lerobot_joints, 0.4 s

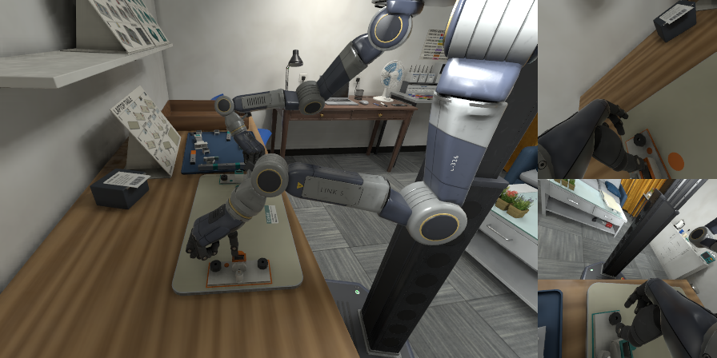R joints 24 46 -52 46 57 -110 -142, 447 -203 870, 0 0 -100, -91 42 0, 18, tips 15 24 124, 15 70 126, 6 44 74, -10 40 66, -21 40 59. L joints 56 0 -56 95 -9 -60 16, 474 221 871, 0 -1 -100, -97 -24 0, 59, tips 15 -3 126, 18 -94 127, 4 -59 112, -10 -41 66, -21 -39 60. Torso joints 710. Base. Camera 339 600 1298, 5 -86 -51, -99 -9 5
{"right_j1.pos": 23.5, "right_j2.pos": 45.9, "right_j3.pos": -52.3, "right_j4.pos": 45.9, "right_j5.pos": 57.3, "right_j6.pos": -110.0, "right_j7.pos": -141.6, "right_grip.pos": 18, "right_thumb_x.pos": 15.4, "right_thumb_y.pos": 24.2, "right_thumb_z.pos": 124.2, "right_index_x.pos": 15.2, "right_index_y.pos": 69.9, "right_index_z.pos": 125.6, "right_middle_x.pos": 6.3, "right_middle_y.pos": 43.9, "right_middle_z.pos": 73.8, "right_ring_x.pos": -9.7, "right_ring_y.pos": 40.4, "right_ring_z.pos": 66.3, "right_little_x.pos": -21.0, "right_little_y.pos": 39.5, "right_little_z.pos": 59.4, "left_j1.pos": 55.5, "left_j2.pos": 0.4, "left_j3.pos": -55.8, "left_j4.pos": 95.3, "left_j5.pos": -9.0, "left_j6.pos": -59.7, "left_j7.pos": 16.1, "left_grip.pos": 61, "left_thumb_x.pos": 14.9, "left_thumb_y.pos": -2.5, "left_thumb_z.pos": 125.7, "left_index_x.pos": 18.1, "left_index_y.pos": -93.6, "left_index_z.pos": 127.0, "left_middle_x.pos": 4.4, "left_middle_y.pos": -59.2, "left_middle_z.pos": 112.4, "left_ring_x.pos": -9.6, "left_ring_y.pos": -40.6, "left_ring_z.pos": 65.6, "left_little_x.pos": -21.4, "left_little_y.pos": -39.4, "left_little_z.pos": 59.6, "t1.pos": 709.7, "forward.pos": 0.0, "left.pos": 0.0, "turn_left.pos": 0.0}

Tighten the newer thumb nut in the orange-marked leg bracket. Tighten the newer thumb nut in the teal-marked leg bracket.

{"right_j1.pos": 23.5, "right_j2.pos": 45.9, "right_j3.pos": -52.3, "right_j4.pos": 45.9, "right_j5.pos": 57.3, "right_j6.pos": -110.0, "right_j7.pos": -141.6, "right_grip.pos": 19, "right_thumb_x.pos": 15.5, "right_thumb_y.pos": 24.0, "right_thumb_z.pos": 124.3, "right_index_x.pos": 15.0, "right_index_y.pos": 69.5, "right_index_z.pos": 125.7, "right_middle_x.pos": 6.3, "right_middle_y.pos": 44.2, "right_middle_z.pos": 73.2, "right_ring_x.pos": -9.7, "right_ring_y.pos": 40.6, "right_ring_z.pos": 65.4, "right_little_x.pos": -20.8, "right_little_y.pos": 39.5, "right_little_z.pos": 59.5, "left_j1.pos": 55.5, "left_j2.pos": 0.4, "left_j3.pos": -55.8, "left_j4.pos": 95.3, "left_j5.pos": -9.0, "left_j6.pos": -59.7, "left_j7.pos": 16.1, "left_grip.pos": 100, "left_thumb_x.pos": 14.6, "left_thumb_y.pos": 12.4, "left_thumb_z.pos": 123.0, "left_index_x.pos": 24.1, "left_index_y.pos": -105.6, "left_index_z.pos": 124.0, "left_middle_x.pos": 6.5, "left_middle_y.pos": -106.7, "left_middle_z.pos": 124.9, "left_ring_x.pos": -9.7, "left_ring_y.pos": -40.6, "left_ring_z.pos": 65.5, "left_little_x.pos": -21.2, "left_little_y.pos": -39.5, "left_little_z.pos": 59.6, "t1.pos": 709.7, "forward.pos": 0.0, "left.pos": 0.1, "turn_left.pos": 0.0}
